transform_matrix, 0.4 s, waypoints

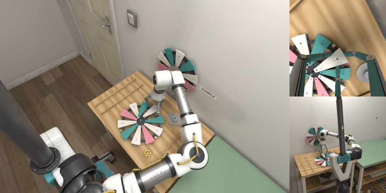R 598 -33 40, -4 4 -100, 39 -92 -5, 46, tips 0 -29 199, 26 15 199, -25 15 199. Camera 223 -313 867, 40 39 -83, 71 -71 1
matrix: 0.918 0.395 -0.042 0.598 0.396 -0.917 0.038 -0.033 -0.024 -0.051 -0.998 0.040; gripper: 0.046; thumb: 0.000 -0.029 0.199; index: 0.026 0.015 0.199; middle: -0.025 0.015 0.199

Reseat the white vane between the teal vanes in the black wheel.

matrix: 0.887 0.461 -0.024 0.599 0.461 -0.886 0.041 -0.033 -0.003 -0.047 -0.999 0.037; gripper: 0.031; thumb: 0.000 -0.021 0.198; index: 0.015 0.009 0.197; middle: -0.016 0.008 0.197
